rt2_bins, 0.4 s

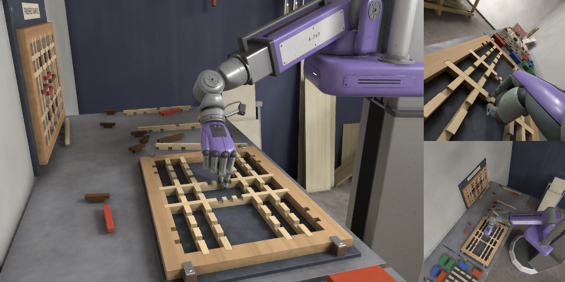R 412 419 825, 5 5 -100, -31 95 4, 0, tips 16 35 120, 15 66 123, 7 32 73, -8 29 66, -17 31 58. Base. Camera 399 1187 1202, 5 -94 -34, -100 -5 0

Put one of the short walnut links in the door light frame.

0 144 108 155 128 130 130 242 127 125 128 128 128 128 128 129 134 127 129 132 128 128 132 128 128 128
